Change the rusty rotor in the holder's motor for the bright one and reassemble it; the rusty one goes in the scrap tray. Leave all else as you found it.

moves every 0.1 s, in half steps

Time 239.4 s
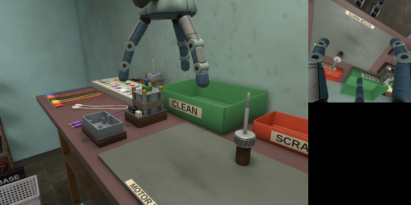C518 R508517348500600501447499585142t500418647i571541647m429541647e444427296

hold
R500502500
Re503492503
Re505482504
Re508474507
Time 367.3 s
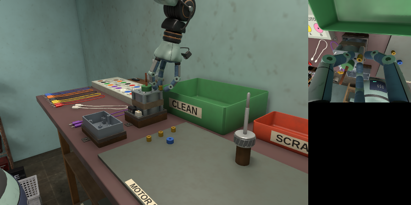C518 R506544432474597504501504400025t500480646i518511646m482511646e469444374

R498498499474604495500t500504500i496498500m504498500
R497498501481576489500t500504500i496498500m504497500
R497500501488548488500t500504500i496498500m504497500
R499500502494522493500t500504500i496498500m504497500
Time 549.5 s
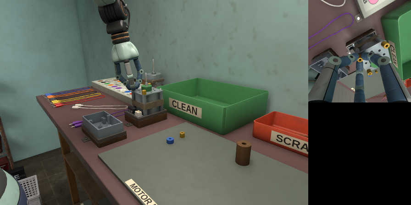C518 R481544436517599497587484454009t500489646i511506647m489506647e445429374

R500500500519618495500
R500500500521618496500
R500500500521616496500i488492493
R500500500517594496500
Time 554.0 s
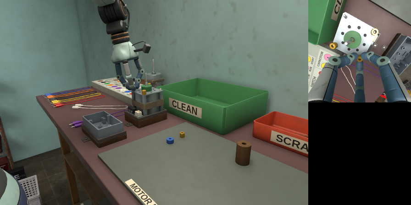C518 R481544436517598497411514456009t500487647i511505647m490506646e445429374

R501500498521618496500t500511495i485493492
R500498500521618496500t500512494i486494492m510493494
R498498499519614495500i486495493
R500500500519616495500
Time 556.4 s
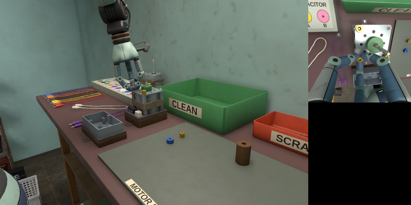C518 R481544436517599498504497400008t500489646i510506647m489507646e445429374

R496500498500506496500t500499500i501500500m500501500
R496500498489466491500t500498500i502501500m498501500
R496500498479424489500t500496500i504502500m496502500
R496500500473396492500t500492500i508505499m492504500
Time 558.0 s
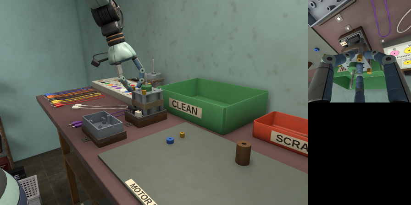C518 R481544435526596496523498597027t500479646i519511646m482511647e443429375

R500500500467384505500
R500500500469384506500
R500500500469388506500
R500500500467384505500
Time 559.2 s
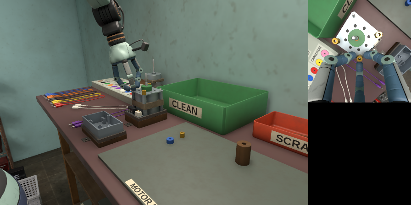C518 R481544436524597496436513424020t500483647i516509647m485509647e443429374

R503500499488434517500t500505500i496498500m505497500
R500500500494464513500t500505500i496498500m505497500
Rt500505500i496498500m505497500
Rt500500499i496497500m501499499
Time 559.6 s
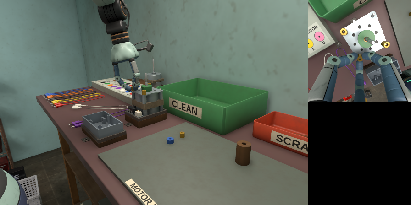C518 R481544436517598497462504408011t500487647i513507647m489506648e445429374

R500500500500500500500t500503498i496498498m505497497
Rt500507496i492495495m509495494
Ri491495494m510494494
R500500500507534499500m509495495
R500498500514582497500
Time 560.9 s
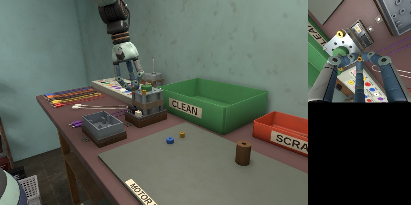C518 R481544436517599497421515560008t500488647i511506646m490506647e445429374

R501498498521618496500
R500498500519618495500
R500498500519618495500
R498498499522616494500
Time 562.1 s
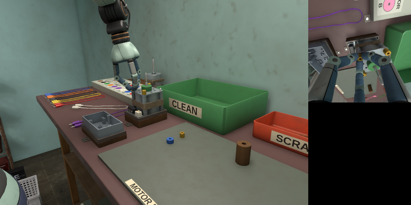C518 R481544435516599497597483484008t500489646i512507646m490505647e445429374

R499500502518596495500
R500500500513572495500i488493493
R500498500510562498500
R500498500510558498500
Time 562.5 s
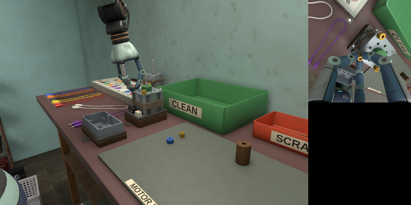C518 R481544435517599497570486430008t500489646i513506647m491505646e445429374

R502498501510556498500t500506497i489495494m508495495
R500498500510556498500
R500498500510556498500t500507497m509494495
R500498500511556496500t500508496i488495493m510494494
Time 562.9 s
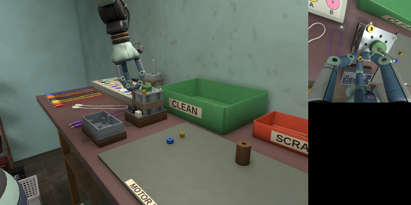C518 R481544435517599497535491407008t500488646i513506647m491505646e445429374

R500498500510554498500t500507497i489496495m508495496
R503498499510554498500
R503498499507540499500t500506497i489497495m506495496
Rt500507497i488496494m508494495
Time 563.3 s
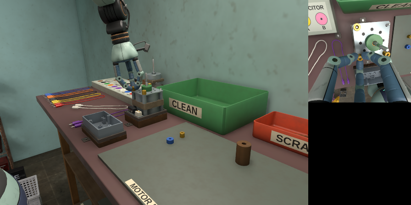C518 R481544436517599497499497400009t500488646i513506647m491506646e445429374

Rt500508496i487496493m509493494
R500500500500500500500t500509496i486495492m510493494
Ri485495492
hold
Rm509492494
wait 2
R501498498499496497500t500504498i493498497m504497498
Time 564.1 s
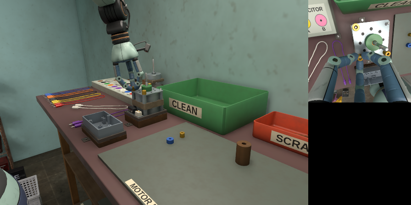C518 R481545436516599497497498400008t500488646i513506647m491506646e445429374

R500498500498490495500t500499500i501500500m500501500
R500500500493482491500t500498500i502501500m498501500
R498500499491474485500t500496500i504502500m497502500
R497474497494482489500t500492500i506504500m492504500
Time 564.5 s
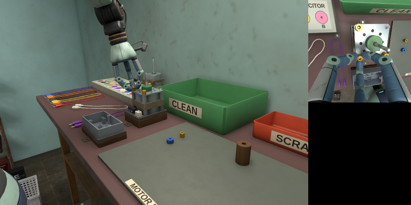C518 R481544436524597496510493401013t500486647i515507647m489507647e443429375

R495434491500500496500i505504500m491505500
R511432474497484503500i502503500m494503500
R533468453487442510500
R552496442480412515500
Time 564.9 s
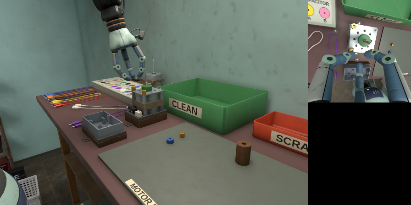C518 R484534430523597497531489405027t500479647i519511647m482511646e442423366

R558508438480402515500
R556512437481400514500
R554512436484398513500
R556512437485396513500
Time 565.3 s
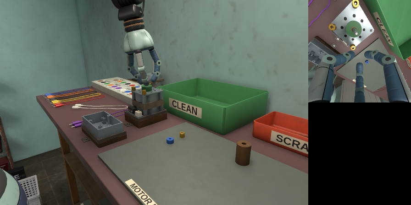C518 R496536416515599498587485454027t500479647i519511647m482511646e447422360

R558512438487398514500
R558512438490398513500
R556510437493396512500
R557514435493394512500
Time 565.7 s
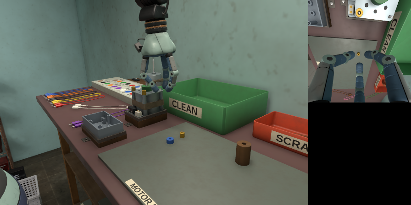C518 R508538403507600500595493529027t500479647i519511647m482511646e454423355

R555522439495396511500
R549540447498410510500
R534560462499436506500
R519576478498460504500
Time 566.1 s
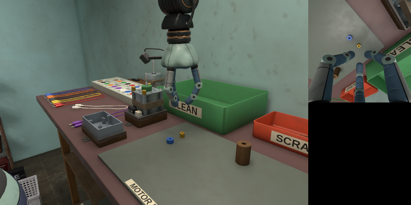C518 R518547391500600500560500580027t500479647i519511647m482511646e464428354

R508580492500484500500
R501570498
R498552499
R499530502
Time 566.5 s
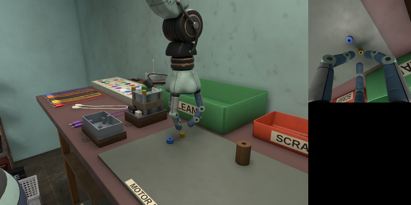C518 R519562390500600500554500584027t500479647i519511647m482511646e471435358

hold
R500500500
hold
hold
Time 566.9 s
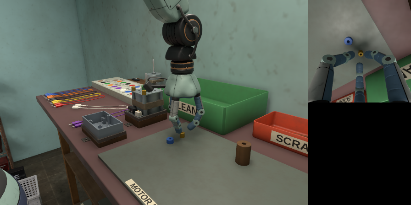C518 R519563390500600500554500584027t500479647i519511647m482511646e471435358

R499506502
R498516504t500501500i498499500m501500500
R500524504t500505500i495497500m504498500
R501526503
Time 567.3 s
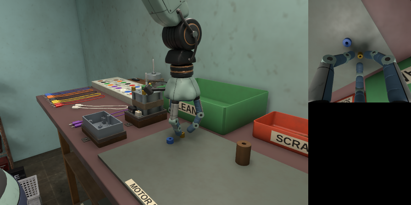C518 R519566391500600500554500584024t500480647i517510647m482510647e472437360

R500518500t500505500i495497500m504497500
Rt500505500i495497500m504497500
Rt500505500i495497500m504497500
Rt500505500i495497499m504498500
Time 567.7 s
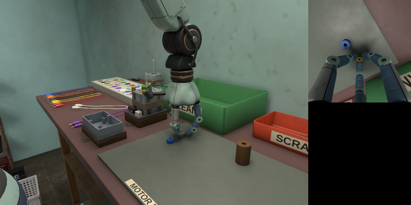C518 R519568391500600500554500584012t500486647i512507647m487507647e473438360

Rt500501500i499499499m505497500
Rt500503498i495497497m505498497
Rt500507496i490494494m509495494
R500492500t500509495i488493493m510494493
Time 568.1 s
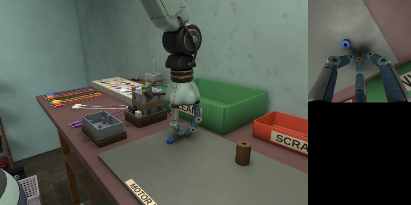C518 R519568391500600500554500584010t500487647i511506647m489507647e473438360

R500476500t500507497i490495495m507495496
R498452505500490500500
R496430514500474500500i491495495
R491430531500446500500
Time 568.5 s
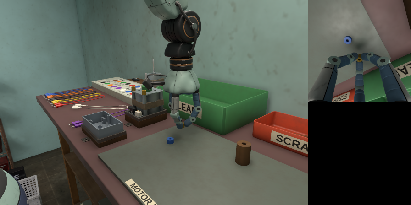C518 R519559392500600500546499589009t500487647i510506646m488506646e469433358

R484450546499416502500
R480464555499398502500t500507496i491494495m509495495
R482470557499396502500t500508496i490493495m510495495
R482470557500394500500t500509495i489492493m511494493
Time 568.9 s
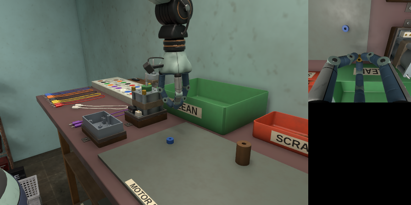C518 R515549403500600500479500598009t500488646i510506647m489506646e464431360

R481470559500392500500t500510495m512493493
R482470557500396500500
R482470557499394502500m511493494
R482472557501394503500
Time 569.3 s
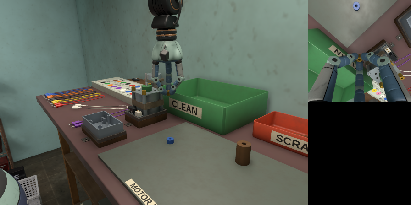C518 R511543416500600499415500553008t500488646i510505646m489506646e461431364

R479472558501392503500
R480472555500396500500
R482474551500404500500
R487486540502424501500
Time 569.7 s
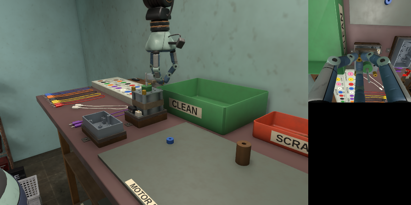C518 R506537428500600499402500478008t500488646i510505646m489506646e458433369

R493506525502450501500
R497512512500476500500
R498506504500492500500
hold
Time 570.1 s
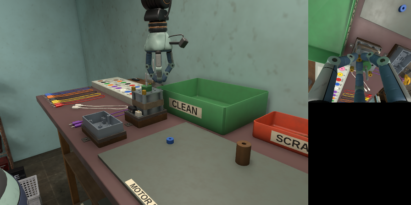C518 R505538432500600500410500455008t500488646i510505646m489506646e458434371

hold
hold
R500504500
R502508501
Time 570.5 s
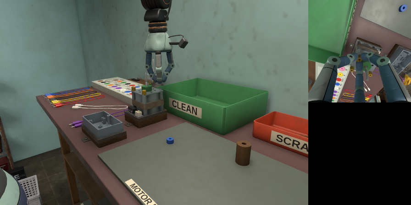C518 R505538432500600500410500456008t500488646i510505646m489506646e458434371

R502512501
R502512501
R500510500
R500510500
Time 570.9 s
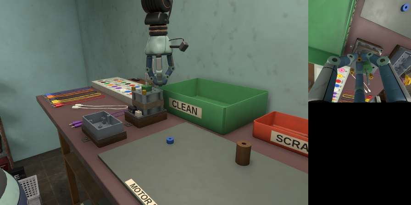C518 R505541432500600500410500456008t500488646i510505646m489506646e459435372

R500510500
R500512500
R500512500
R500512500
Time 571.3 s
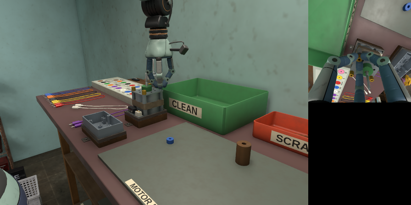C518 R505543432500600500410500456008t500488646i510505646m489506646e460436372

R498510499
R499508502
R500500500
hold
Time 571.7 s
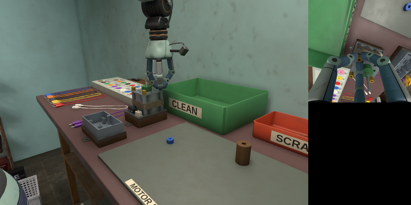C518 R505544432500600500410500456008t500488646i510505646m489506646e460436373

hold
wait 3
R497500501500548500500i489493494m510492493
R497500501500598500500
R497500501500616500500
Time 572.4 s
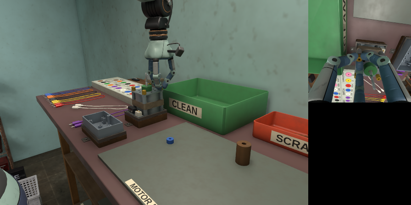C518 R505544432500600500401500489008t500487646i510505646m489506646e460436373

R497500501498616504500
R500502500496612518500
R504502502496608533500
R502500501493608525500
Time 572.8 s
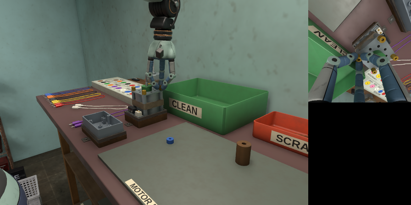C518 R505544432487599502427489567008t500487646i510505647m489505646e464440373

R499500502486612511500
R497502501482614505500
R499502502481616503500
R499500502481616503500
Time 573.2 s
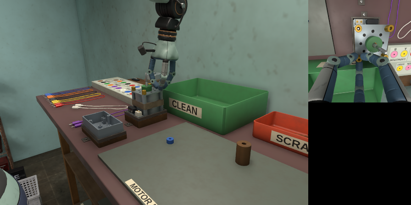C518 R505544432483599503502497600008t500487646i510505647m489505645e465441373

R499500502481616503500
R499502502481614505500
R499502502479616504500
R499500502480616502500
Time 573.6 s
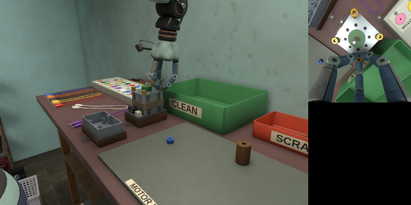C518 R506544432483599503577511563008t500487646i510505647m488506645e465441373

R499500502481616503500
R499500502481614503500
R500502500481614503500
R500502500481614503500
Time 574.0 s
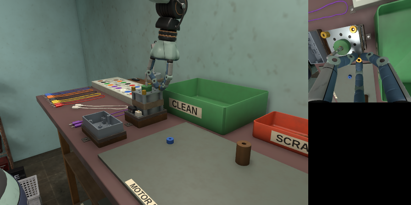C518 R506544432483599503597517481008t500488646i509505646m488506645e465441373

R500500500480616502500
R500500500480616502500
R498500499481614503500
R498500499481614503500
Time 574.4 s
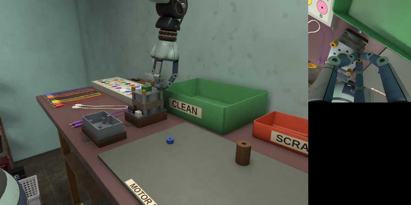C518 R506544432484599503548510413008t500488646i510505646m488506646e465441373

R498500499481616505500
R498500499481614503500
R498500499480610502500
R497500501484586502500
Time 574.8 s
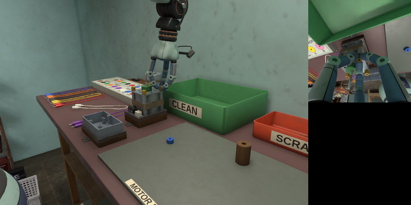C518 R506544432483599502466497406008t500488646i510504646m488506646e466441373

R497502501490558502500t500508496i492496496m508494495
R497500501496530505500t500502499i497499499m503498499
R497502503501502507500t500499500i501500500m499500500
R498502504513452510500t500497500i502501500m497501500
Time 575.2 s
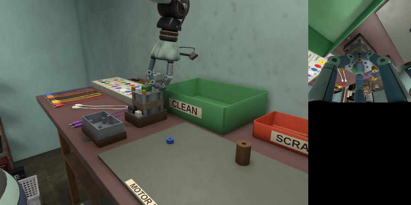C518 R506544432481598503444491418010t500487646i511505647m488507646e466442373

R499502502523408512500t500495500i504502500m495502500
R500502500527388508500t500492500i507505499m493504500
R500502500530384500500t500494500i507505499m496503500
R500498500532386497500
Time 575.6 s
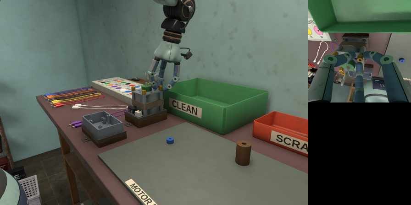C518 R505544432474596504516508402024t500480646i517509646m482509646e469444374

R500498500532388497500i501502500
R502500501530388496500
R502500501532384497500
R500500500530388496500i499499500
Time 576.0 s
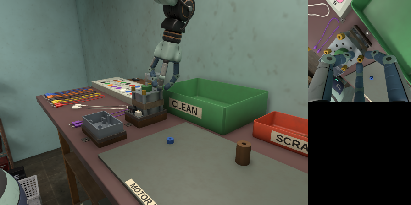C518 R506544432474596504583525451026t500479646i519511646m482510646e469444374

R501500498532386497500
R500500500530388496500
R500500500532384497500
R500500500530386496500
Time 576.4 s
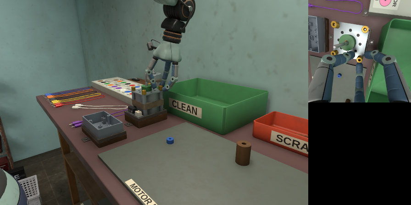C518 R505544432474596505591523536026t500479646i518510646m482510646e469444373

R500500500530384496500
R500500500532386497500
R500500500532388497500
R500500500530386496500
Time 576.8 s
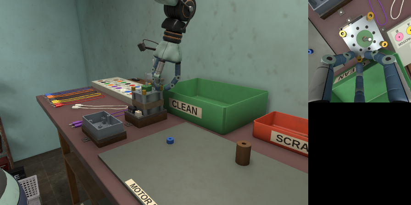C518 R506544432474596505532504595026t500479646i518510646m482510646e469444373

R500500500530384496500
R500500500530386496500
R500500500532386497500
R500500500532386497500
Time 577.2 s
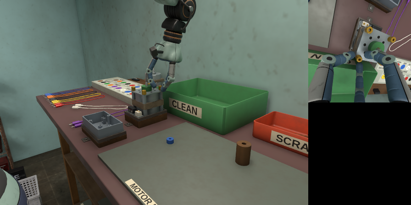C518 R506544432473596505449482584026t500479646i518510646m482510646e469444373

R500500500530386496500
R500500500531386494500
R500500500531386494500t500504500i496498500m503498500
R500500500529384493500
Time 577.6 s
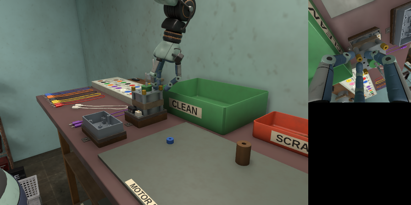C518 R506544432474596504404473511025t500480646i518510646m482510646e469444373

R497500501526392490500m504498500
R497500501519414486500t500504500i496498500m504498500
R498498499511442485500t500504500i496498500
R498500499505470489500t500504500i496498500m504498500
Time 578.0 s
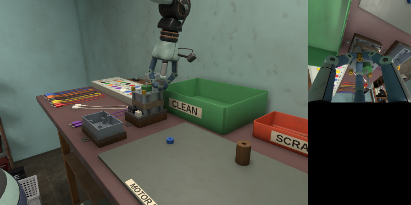C518 R506544432481598503415485449015t500485646i513508646m486507646e466442373

Rt500504500i496498500m504498500
Rt500499500i500499500
Ri501500500m502499500
R500500500497508501500t500504498i495497497m504498497
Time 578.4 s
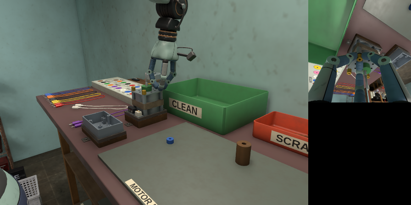C518 R505544432483598503417487445012t500485647i512507647m489506647e466441373

R500500500491548500500t500508497i490494495m509495495
R502500501484592502500
R500500500481612503500t500507497i490495495
R500500500480616502500t500508496i489494494m509495495
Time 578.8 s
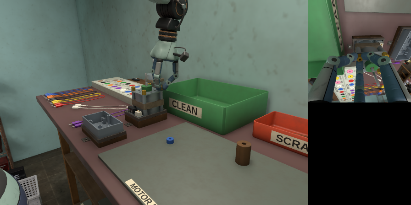C518 R505544432482598503402482499009t500487646i511506647m490506646e466441373

R500500500480618502500t500509496i488493493m510494494
R500500500480616502500i487493493
R500500500479618504500
R498500499481616505500
